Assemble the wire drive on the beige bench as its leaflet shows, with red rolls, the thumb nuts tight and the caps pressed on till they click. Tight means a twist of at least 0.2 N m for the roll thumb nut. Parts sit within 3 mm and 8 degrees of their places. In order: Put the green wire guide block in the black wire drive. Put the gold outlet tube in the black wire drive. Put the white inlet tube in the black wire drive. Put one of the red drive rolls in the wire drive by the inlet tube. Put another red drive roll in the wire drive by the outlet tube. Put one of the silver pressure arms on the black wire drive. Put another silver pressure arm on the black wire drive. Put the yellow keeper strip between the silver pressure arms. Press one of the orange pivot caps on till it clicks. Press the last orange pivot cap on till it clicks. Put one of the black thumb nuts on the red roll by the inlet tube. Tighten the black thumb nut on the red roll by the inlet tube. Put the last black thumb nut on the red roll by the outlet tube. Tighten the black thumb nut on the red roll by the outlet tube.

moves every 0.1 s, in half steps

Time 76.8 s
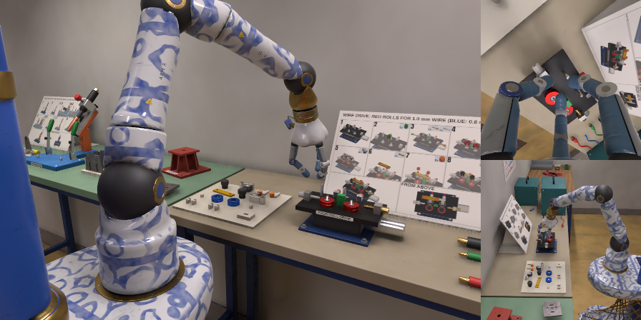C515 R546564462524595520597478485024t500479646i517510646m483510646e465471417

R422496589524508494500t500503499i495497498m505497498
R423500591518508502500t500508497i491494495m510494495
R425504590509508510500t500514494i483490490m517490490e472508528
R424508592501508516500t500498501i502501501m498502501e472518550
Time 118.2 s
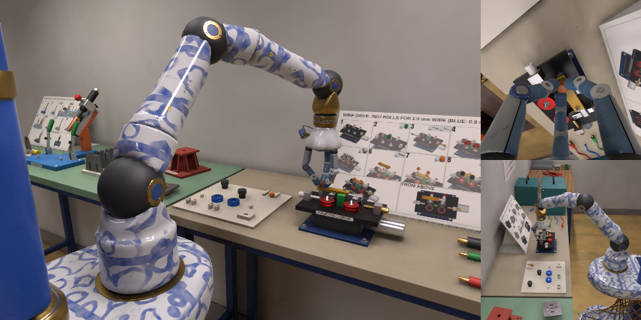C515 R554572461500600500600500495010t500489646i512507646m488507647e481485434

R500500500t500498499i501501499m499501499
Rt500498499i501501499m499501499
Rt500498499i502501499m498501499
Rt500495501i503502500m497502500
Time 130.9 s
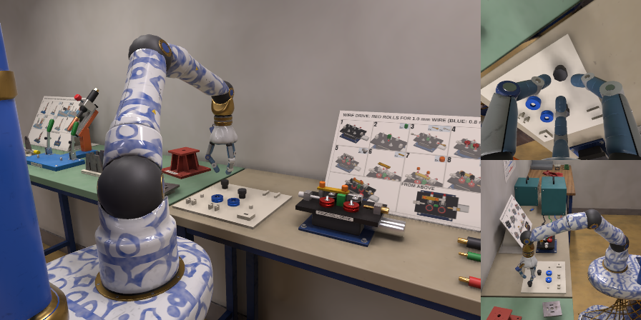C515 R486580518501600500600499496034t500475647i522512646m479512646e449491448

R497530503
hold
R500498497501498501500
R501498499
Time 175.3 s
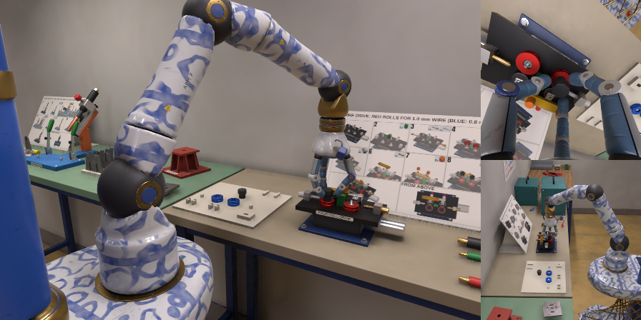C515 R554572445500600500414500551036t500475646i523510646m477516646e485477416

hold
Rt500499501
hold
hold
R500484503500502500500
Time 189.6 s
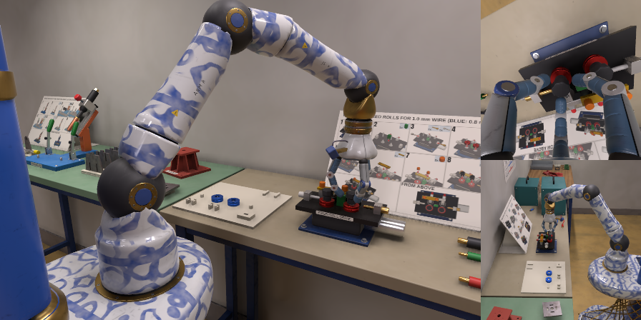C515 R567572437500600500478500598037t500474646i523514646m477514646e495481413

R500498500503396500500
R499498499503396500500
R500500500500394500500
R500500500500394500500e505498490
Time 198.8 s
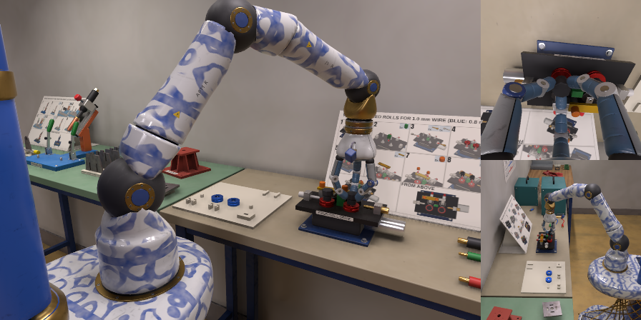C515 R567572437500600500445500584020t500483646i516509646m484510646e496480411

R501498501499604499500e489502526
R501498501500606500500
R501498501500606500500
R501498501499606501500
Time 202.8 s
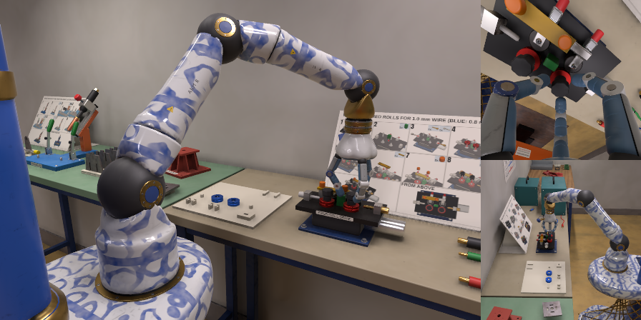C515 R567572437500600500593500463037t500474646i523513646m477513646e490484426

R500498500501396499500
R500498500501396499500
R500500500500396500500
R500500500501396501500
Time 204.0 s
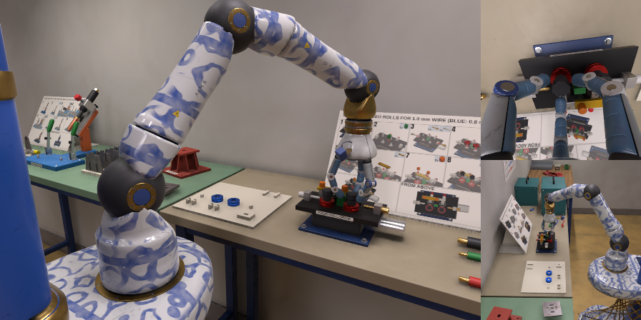C515 R567572437500600500455500589037t500474646i523513646m477513646e496481411

R500498500501396499500
R499500499503396500500
R499500499501394501500
R500500500500396500500t500503500i496498500m503498500
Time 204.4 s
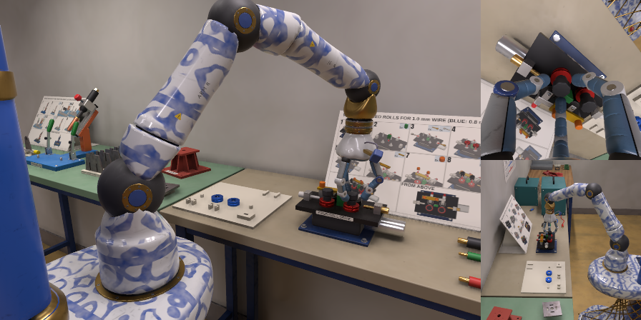C515 R567572437500600500408500540037t500474646i523513646m477513646e497480407

R500500500501394499500t500504500
R500500500501412499500i496498500
R500498500501452499500t500504500i496498500m503498500
R500498500500486500500t500504500i496498500m503498500
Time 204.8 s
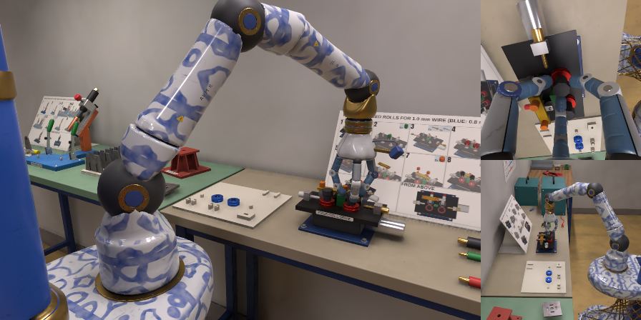C515 R567572437500600500404500470029t500478646i519511647m480511646e499480403

Ri496498500m503498500
Rt500504501i496497500m503498501
Rt500504501i500500499m504498501
R500500500500516500500t500501500i497498499m502500500
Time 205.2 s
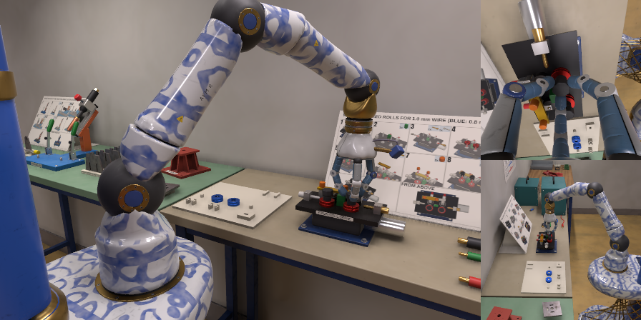C515 R567572437500600500405500470023t500482647i517510647m482510647e499480403

R500502500500558500500t500507496i489494494m509495495
R500502500500592500500t500511494i482490491m515491491
R500500500499604501500t500513493i480490489m516489490e490500525
R500500500499606501500t500514493i479490488m517488489
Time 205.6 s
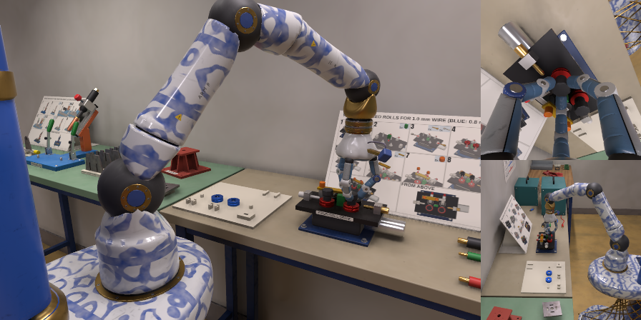C515 R567572437500600500404500528020t500483646i516508646m484510646e497480407

R500500500499606499500t500515492i477489487m519488488
R500500500499606499500
R501500501499606501500
R501500501499604501500
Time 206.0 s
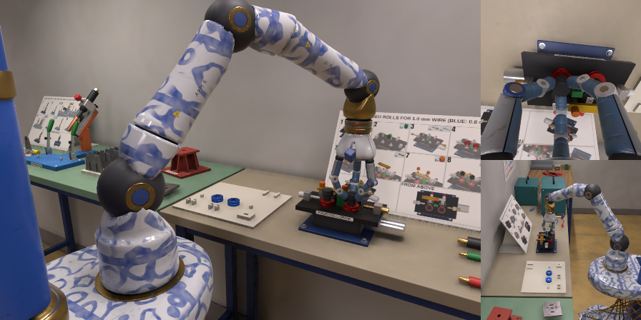C515 R567572437500600500454500589020t500483646i516508646m484510646e495480411

R501498501500604500500
R501498501500606500500
R501500501500606500500
R501500501499606499500
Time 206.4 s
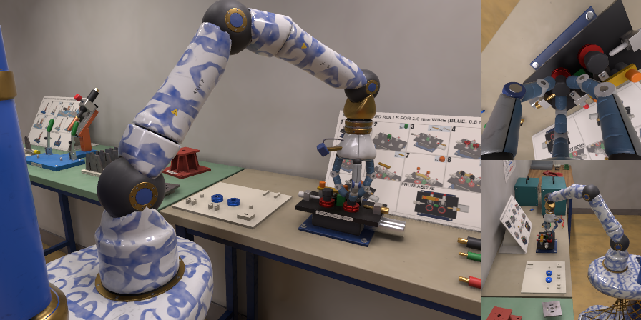C515 R566572437500600500532500595020t500482646i516508646m484509646e494481415

R503500500499604501500
R503500500499604501500e493508528
R503498500499604499500
R503500500499606499500t500516492i477491488m518488489
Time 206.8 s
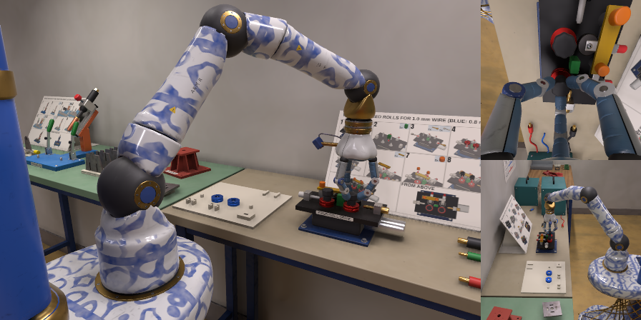C515 R567572437500600500590500544020t500482646i516508646m484509646e492482420

R503500500500606500500
R503498500500604500500
R501500499499606501500
R501500499499606501500
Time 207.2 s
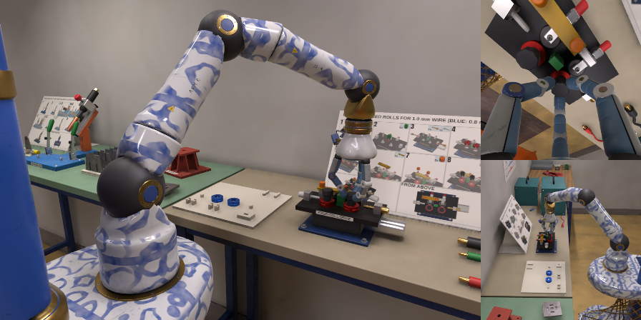C515 R567572437500600500594500465020t500482646i515509646m483508646e491484425

R501500499497606500500e491514529
R501500499499606499500t500517491i480490488m520490488
R501500499500606500500
R501500499499606501500
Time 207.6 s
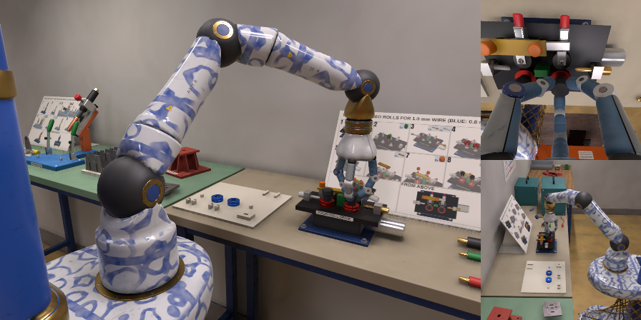C515 R567572437500600500540500408020t500482646i514509646m482508646e489487431

R500500500499604501500e493520531
R500500500499604499500
R500498500500606500500
R500498500499606501500t500510496i488493494m513494494
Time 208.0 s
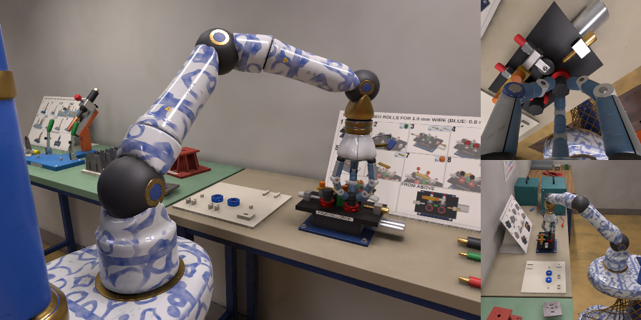C515 R567572437500600500462500408020t500483646i514509646m482508646e487491437

R500500500499604501500t500502499i498499499m502499499
R500498500500588500500t500499500i501500500m499500500
R500500500500548500500t500498500i501500500m499500500
R501500501500514500500t500498500i501501500m498500500
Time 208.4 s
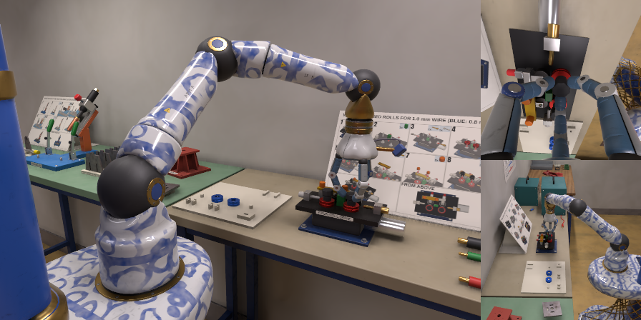C515 R567572437500600500416500446024t500481646i517510647m481510647e487494441

Rt500497500
R500500500t500494500i506504499m495503499
Ri507504499m496503500
R500500500500480500500t500496500i506503499m498503500
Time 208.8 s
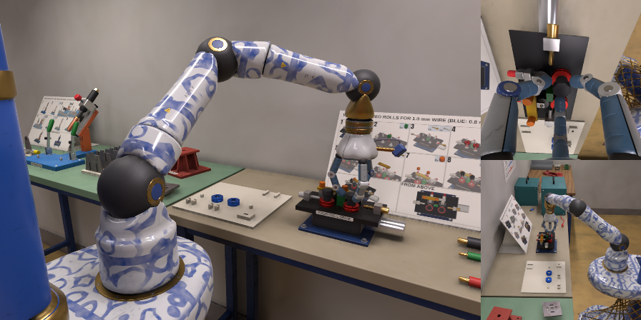C515 R567572437500600500416500446033t500476646i521513646m477512646e487494441

R500500500500438500500i503501500e502492490
R499500499500406500500
R499498499500396500500i499499501
R499498499501394499500
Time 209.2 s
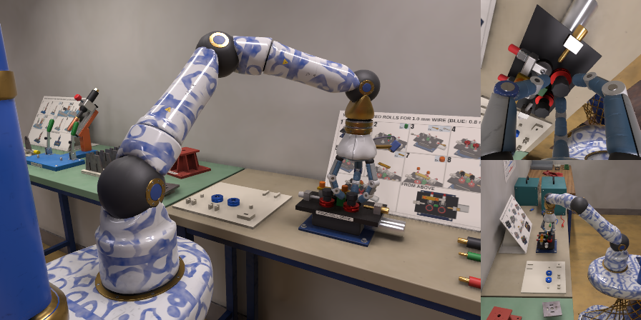C515 R567572437500600500462499408037t500474646i524514646m477513646e488491437

R500500500501394499500
R500500500500394500500
R500498500500396500500
R500498500501396499500
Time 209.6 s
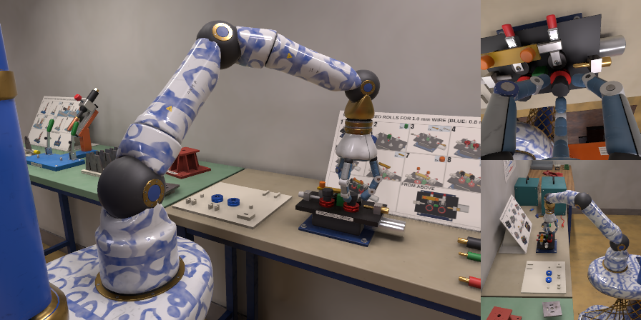C515 R567572437500600499540499408036t500474646i523513647m477513646e489487431

R500498500503396500500e507490478
R500500500501396501500
R500500500500394500500
R500498500501394499500
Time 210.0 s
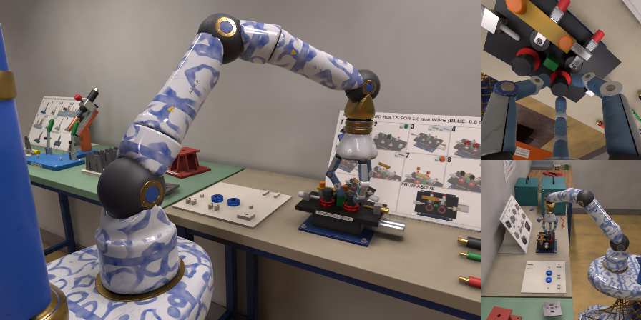C515 R567572437500600500594500465036t500474646i523513647m477513646e490484425

R500498500501394499500
R500500500500394500500
R500500500500394500500
R500500500501394501500
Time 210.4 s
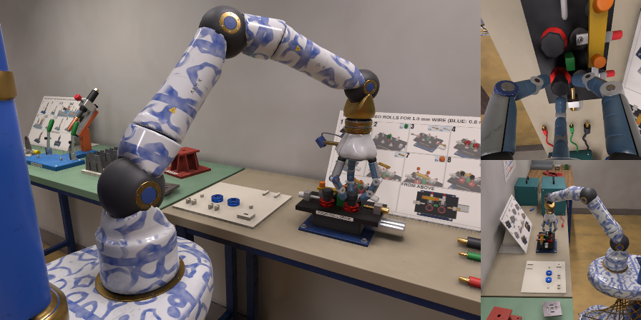C515 R567572437500600500590500544036t500474646i523513647m477513646e492482420

R500500500501396501500
R500498500500396500500
R500498500501394499500
R500500500503396500500
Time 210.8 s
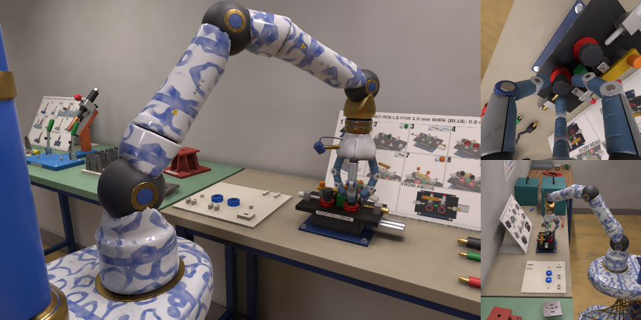C515 R567572437500600500541500591036t500474646i523513647m477513646e494481415

R500500500500396500500
R500500500500394500500e505498488
R499498499501396499500
R500500500501394499500
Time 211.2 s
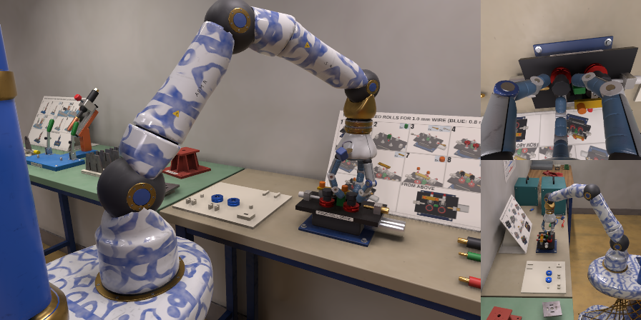C515 R567572437500600500454500589036t500474646i523513647m477513646e495480411

R500500500500394500500
R500500500500396500500
R500498500501394501500
R499498499501394501500t500504501i495497500m504498501
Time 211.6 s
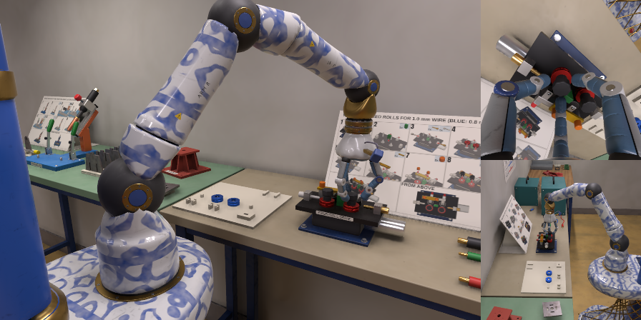C515 R567572437500600500404500529036t500474646i523513647m477513646e497480407

R500500500501394499500
R500500500501416499500t500504500m504498500
R500500500500456500500t500506500i495497500m505497500
R500500500500488500500t500506500i495497500m505497500
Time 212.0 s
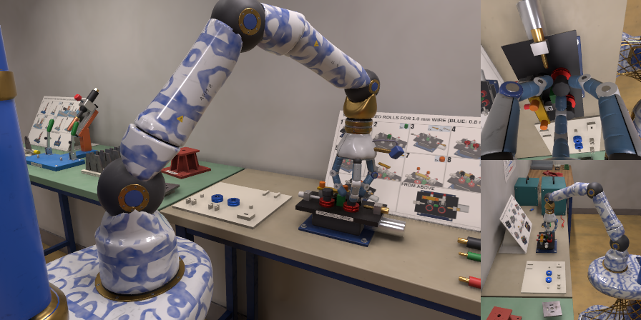C515 R567572437500600500404500472027t500478647i518511647m481511647e499480404

Ri499499500m505497500
Rt500501500i497498499m502499499
R500500500500522500500t500507496i489494494m510494494
R500500500500564500500t500513493i482490490m516491490
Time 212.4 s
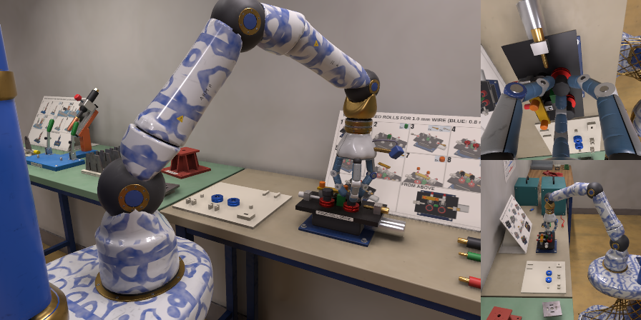C515 R567572437500600500403500476022t500482647i517509647m483510647e499480404

R500500500500594500500m516490491
R500498500500606500500t500514493i480490489m517489490
R500498500499608501500t500515493i478489488m519488489e489500526
R500498500499606501500t500517491i476488485m520487487
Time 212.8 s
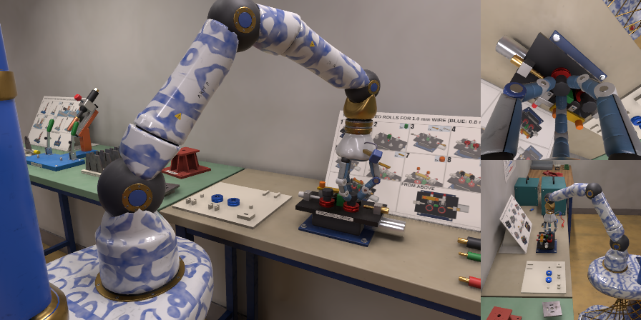C515 R567572437500600500413500550020t500483646i516509647m485510646e497480408

R500498500497606500500
R500498500499606499500i476488486
R501498501500608500500
R501498501500608500500
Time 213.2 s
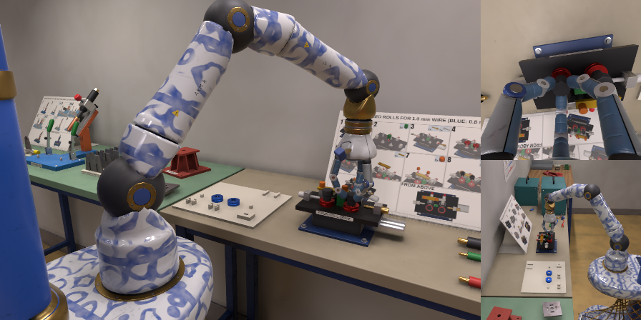C515 R567572437500600500467500594020t500483646i516509647m485510646e495480412

R501498501499606501500
R501498501499608501500
R501498501500598500500
R501498501499574499500i475491486m518486489
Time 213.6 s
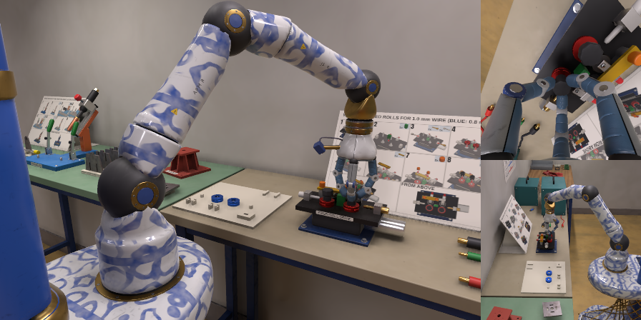C515 R567572437500600500552500585020t500482646i518506647m487510646e494481416

R500498503499558499500
R500498503500554500500i473494486m515484489
R500498503500546500500
R500498503500532500500i472496486m514482489
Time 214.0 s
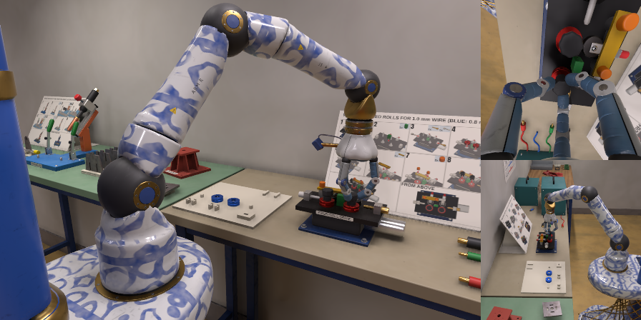C515 R567572437500600500579500561020t500483646i519505647m488512646e493482419

R500498503500522500500
R500498503500518500500t501517491i471497485m513481488
R500500500500494500500
Rt501517491i471499485m513480488
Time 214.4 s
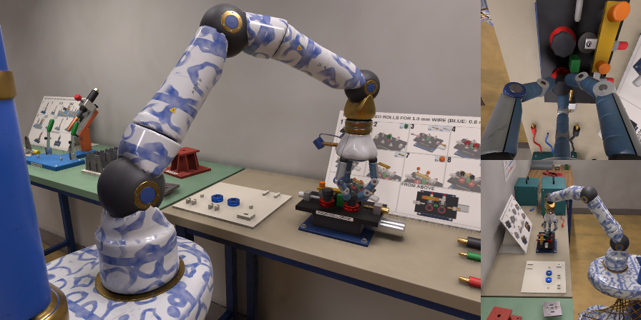C515 R567572437500600500586500552020t500483646i518505647m487512646e492482419

hold
Rt501517491m513479488
hold
Rt501510496i483498493m509488494
Rt500501500i498500500m501499500
Rt500499500i501500500m499500500
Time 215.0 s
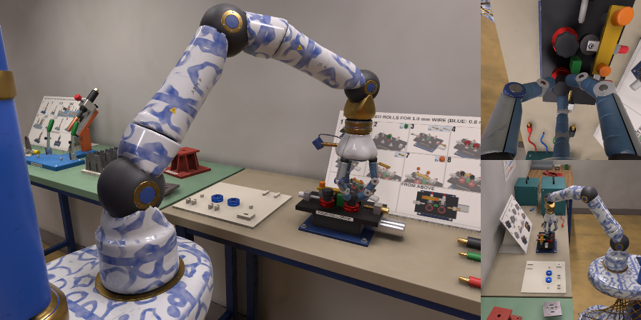C515 R567572437500600500584500554021t500482647i519505647m487512646e492482419

Rt500499500i501501500m498501500
Rt500498499i501502499
Rt500498499m497501499
Rt500493500i504506500m493502500
Ri503506500m493501500
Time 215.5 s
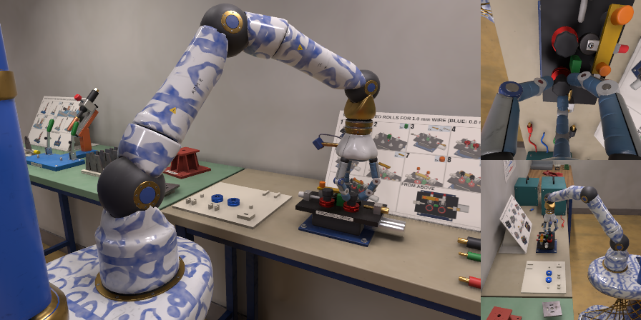C515 R567572437500600500584500553026t500479646i521507646m484513646e493482419

hold
Rt500499500
Ri500501500
hold
hold
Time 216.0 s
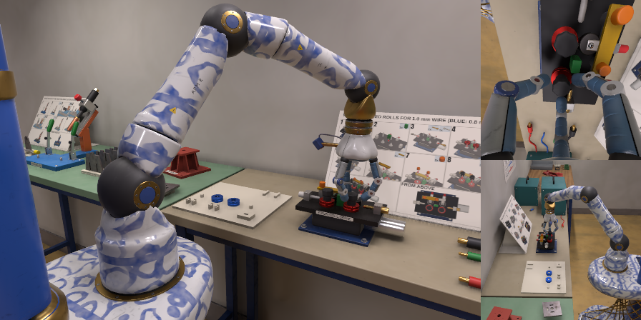C515 R567572437500600500585500553037t500474647i523513647m478514646e493482419

R500486500500502500500m499499500
R500470500501508499500t500497500i502502500m497501500
R497456500505528493500t500491500i507505500m492504500
R496450498509552489500t500486500i512507500m488507500
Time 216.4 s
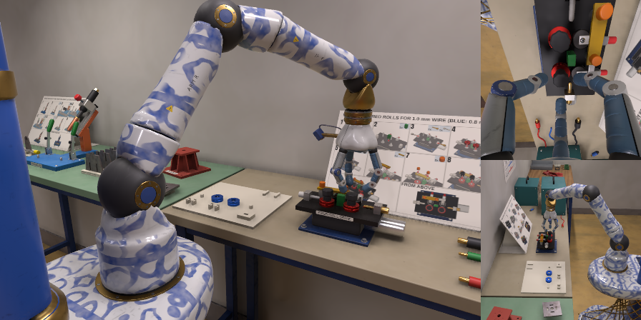C515 R567565437504600502592496540046t500468647i527515647m473516646e490479417

R494448497512570486500t500486500i512507500m488507500
R492450497515580487500
R488452495519582488500t500496500
R486454494523582490500
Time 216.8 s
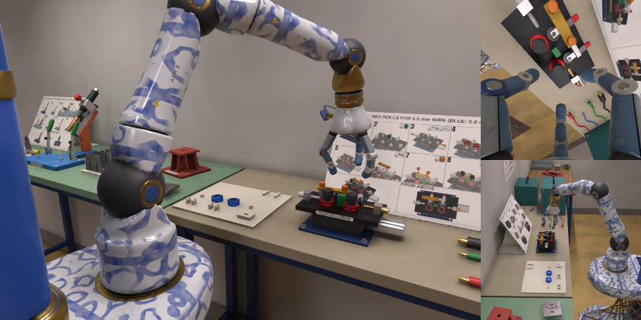C515 R565554436517598509597485480069t500457647i537521647m464521646e479473413

R482458492525582491500
R476460492527582491500
R468464488530580494500
R461472487531574496500
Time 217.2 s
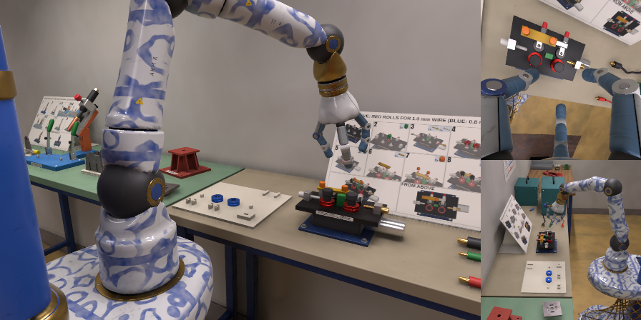C515 R559546434531594517566492426069t500457647i537521647m463521646e467467402

R464488487526556498500
R469504490518538500500
R485506495510520499500
R494502500
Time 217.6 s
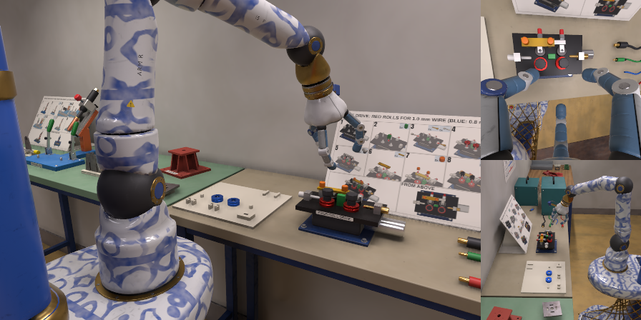C515 R554546433536591520546501411069t500457647i537521647m463521646e460464390

hold
hold
hold
hold
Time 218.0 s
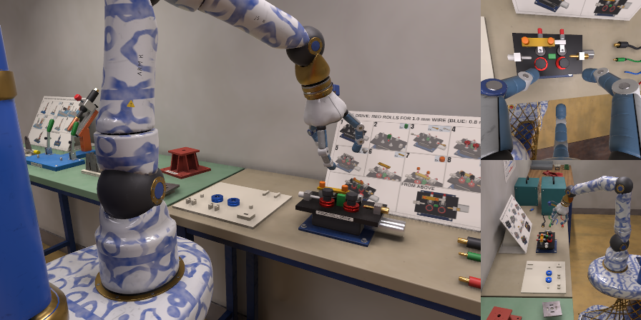C515 R554546433536591520546501411069t500457647i537521647m463521646e460464390

hold
hold
hold
hold
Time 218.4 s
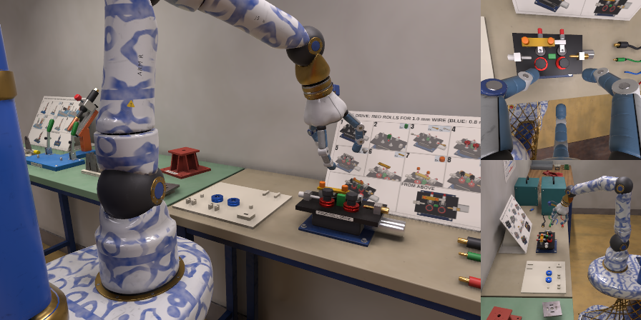C515 R554546433536591520546501411069t500457647i537521647m463521646e460464390

done
